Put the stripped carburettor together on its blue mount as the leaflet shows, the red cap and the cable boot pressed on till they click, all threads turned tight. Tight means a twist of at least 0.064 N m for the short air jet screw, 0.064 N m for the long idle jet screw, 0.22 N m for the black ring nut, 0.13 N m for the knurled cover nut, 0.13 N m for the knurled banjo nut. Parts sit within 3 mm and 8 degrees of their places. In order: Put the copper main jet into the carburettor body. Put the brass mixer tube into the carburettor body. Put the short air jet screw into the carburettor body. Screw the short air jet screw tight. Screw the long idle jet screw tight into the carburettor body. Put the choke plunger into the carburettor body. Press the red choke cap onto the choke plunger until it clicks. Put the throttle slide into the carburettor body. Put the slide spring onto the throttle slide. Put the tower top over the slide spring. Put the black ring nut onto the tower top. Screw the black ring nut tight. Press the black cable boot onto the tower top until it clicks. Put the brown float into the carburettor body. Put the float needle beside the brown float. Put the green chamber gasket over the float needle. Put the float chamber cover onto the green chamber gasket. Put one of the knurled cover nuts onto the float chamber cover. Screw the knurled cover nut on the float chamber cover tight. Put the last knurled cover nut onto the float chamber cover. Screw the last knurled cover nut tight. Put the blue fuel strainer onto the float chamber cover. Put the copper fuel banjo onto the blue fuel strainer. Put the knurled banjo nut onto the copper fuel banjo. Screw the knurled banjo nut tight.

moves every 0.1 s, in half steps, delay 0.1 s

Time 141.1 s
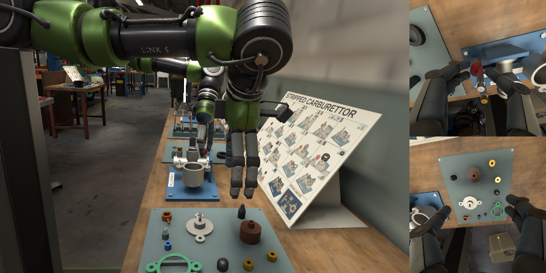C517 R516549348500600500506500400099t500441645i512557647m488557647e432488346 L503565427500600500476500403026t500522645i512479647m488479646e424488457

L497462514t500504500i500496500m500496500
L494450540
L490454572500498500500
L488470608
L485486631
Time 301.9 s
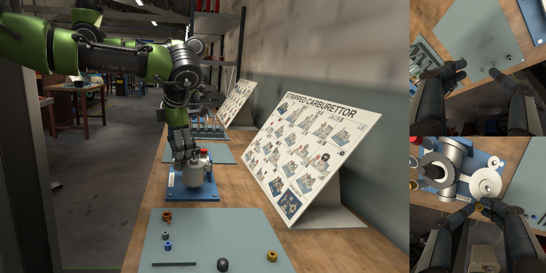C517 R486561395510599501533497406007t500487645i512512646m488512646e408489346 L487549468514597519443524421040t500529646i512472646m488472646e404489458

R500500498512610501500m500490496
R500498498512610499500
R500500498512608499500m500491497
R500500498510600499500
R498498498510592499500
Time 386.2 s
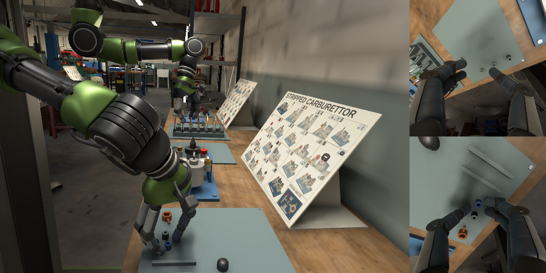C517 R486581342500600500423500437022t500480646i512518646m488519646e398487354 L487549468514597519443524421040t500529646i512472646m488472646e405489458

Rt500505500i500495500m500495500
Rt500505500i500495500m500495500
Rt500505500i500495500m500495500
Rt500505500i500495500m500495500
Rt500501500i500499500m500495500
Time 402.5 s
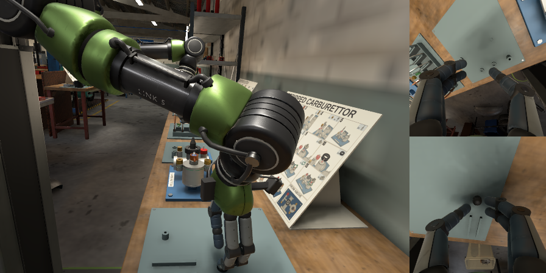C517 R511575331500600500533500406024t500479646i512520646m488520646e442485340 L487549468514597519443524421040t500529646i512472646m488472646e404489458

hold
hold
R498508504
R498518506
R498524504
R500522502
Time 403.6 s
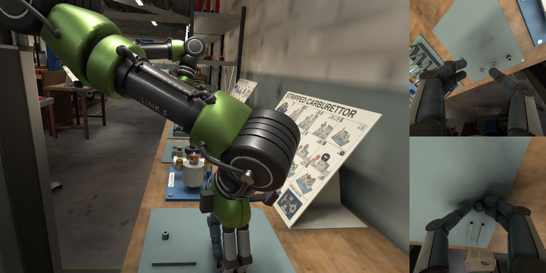C517 R511581331500600500533500406024t500479646i512520646m488520646e445484339 L487549468514597519443524421040t500529646i512472646m488472646e404489458

Rt500505500i500496500m500496500
hold
Rt500505500m500496500
Rt500505500i500496500m500496500
Rt500505500i500496500m500496500
Rt500501500i500496500m500495500
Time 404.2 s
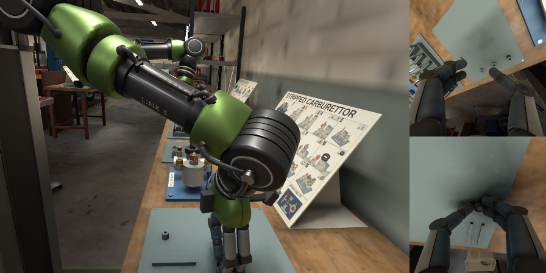C517 R512581332500600500533500406013t500485646i512515646m488516647e445484339 L487549468514597519443524421040t500529646i512472646m488472646e404489458

Rt500502499i500501500m500499500
Rt500505498i500498499m500497499
Rt500509496i500496498m500495497
Rt500509496i500494498m500493497
R498494500t500508497
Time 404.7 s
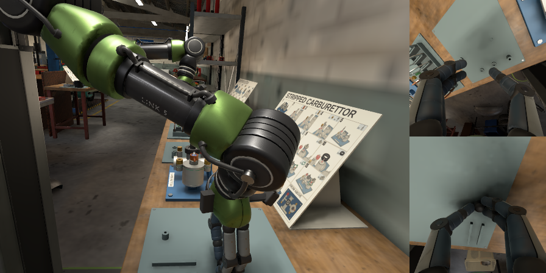C517 R511581331500600500533500406011t500487645i512514646m488515646e445484339 L488549468514597519443524421040t500529646i512472646m488472646e404489458

R498486500
R498476500
R498468500
R498472500
R496482500
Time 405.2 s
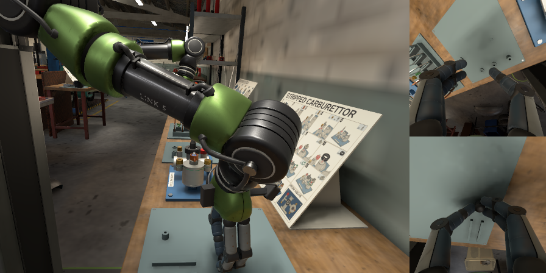C517 R512577331500600500533500406010t500487645i512514646m488515646e442485340 L488549468514597519443524421040t500529646i512472646m488472646e404489458

R498492500
hold
hold
R495480520500494500500
R490462542500488500500
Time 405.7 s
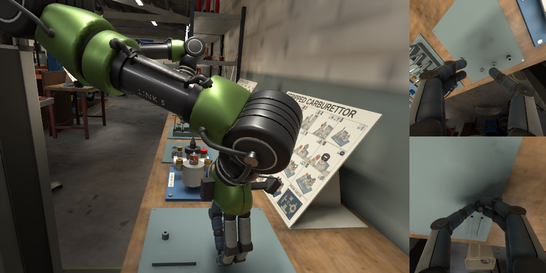C517 R511575332500600500534500406010t500487645i512514646m488515646e442485340 L488549468514597519443524421040t500529646i512472646m488472646e404489458

R480450575500478500500
R471448603500472500500
R466448622500466500500
R465448632500462500500
R465448636500460500500
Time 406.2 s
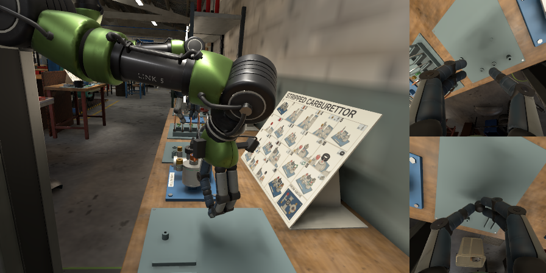C517 R505563355500600499554499416010t500487645i512514646m488515646e431488347 L487549468514597519443524421040t500529646i512472646m488472646e404489458

R465448636502460500500
R465450634502460500500
R465452632502462500500
R468458620500466500500
R473468605500470498500
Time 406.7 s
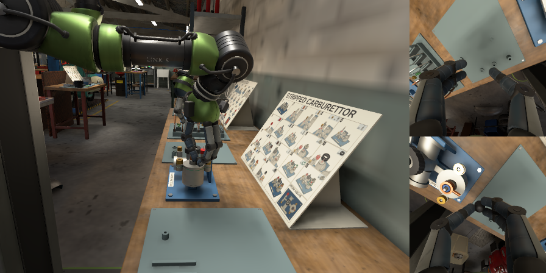C517 R498552385501600499577498436010t500487645i512514646m488515646e427488352 L487549468514597519443524421040t500529646i512472646m488472646e404489458

R482488573502478500500
R490504544504486502500
R495508518
hold
hold
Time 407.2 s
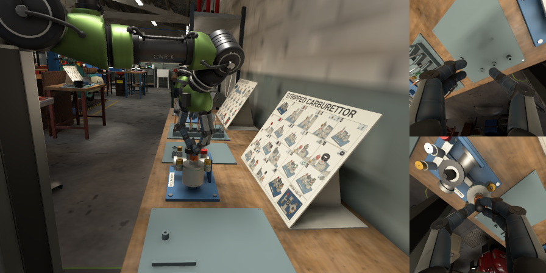C517 R495551395501600500583499445010t500487645i512514646m488515646e429488354 L488549468514597519443524421040t500529646i512472646m488472646e404489458

hold
R498504500
R498508500t500506498i500494498m500492497
R498510500
R498510500
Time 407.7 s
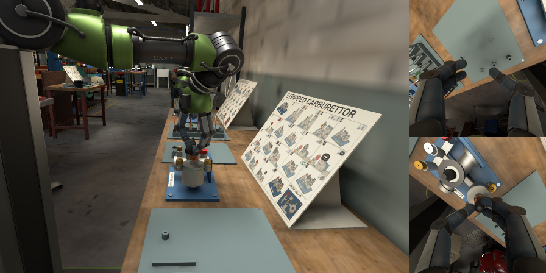C517 R495553395501600500583500445010t500487645i512513646m488515646e429488354 L487549468514597519443524421040t500529646i512472646m488472646e404489458

hold
hold
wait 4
R498500498t500510496i500492497m500490496
R500502496500508502500t500511496m500489496
R500502496500548500500
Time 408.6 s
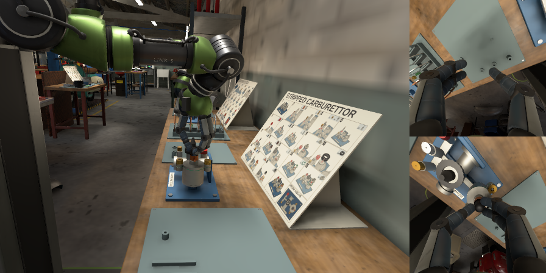C517 R495554395501600500583500445010t500487645i512513646m488514646e430488354 L488549468514597519443524421040t500529646i512472646m488472646e404489458

R500502498500594500500
R500500498500624500500
R500500496500636500500
R500500496500638500500
R500502496502638498500
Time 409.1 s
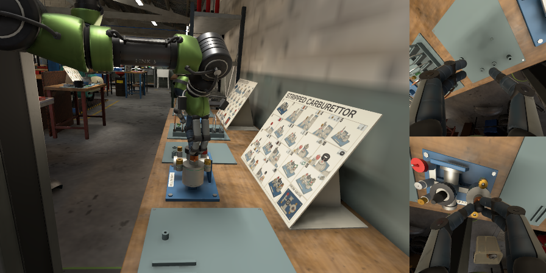C517 R496554395500600499520499402009t500486645i512512645m488513646e417489349 L487549468514597519443524421040t500529646i512472646m488472646e404489458

R500502496502632498500
R498500496500624498500
R498500498500592496500
R498502498500550496500t500511496i500495498m500492497
Rt500505498i500498499m500496499
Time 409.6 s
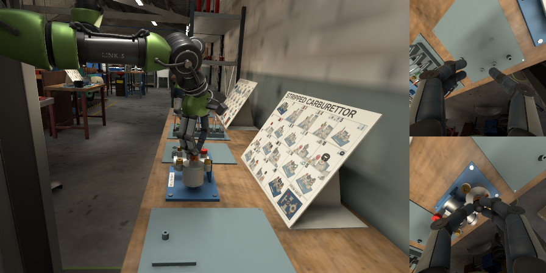C517 R496554395499600500435499424009t500486645i512512645m488513646e407489345 L487549468514597519443524421040t500529646i512472646m488472646e404489458

Rt500499500i500501500m500501500
R496500498500472500500t500498500i500502500m500502500
R496500500500432500500t500497500i500503500m500503500
R498500500500398500500
R498500500500380500500m500501500
